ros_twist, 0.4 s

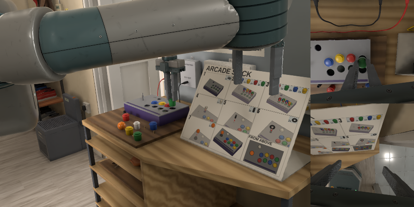R 677 -203 272, 0 0 -100, 0 -100 0, 128. L 676 304 112, 0 0 -100, 34 -94 0, 23. Base. Camera 125 -826 496, 37 88 -31, 91 -41 -8

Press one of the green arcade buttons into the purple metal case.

right_twist: {linear: {x: 0.000, y: 0.000, z: 0.000}, angular: {x: 0.00, y: 0.00, z: 0.00}}
right_gripper: {position: 0.128}
left_twist: {linear: {x: 0.003, y: 0.000, z: -0.024}, angular: {x: 0.00, y: 0.00, z: 0.00}}
left_gripper: {position: 0.000}
cmd_vel: {linear: {x: 0.000, y: 0.000}, angular: {z: 0.000}}
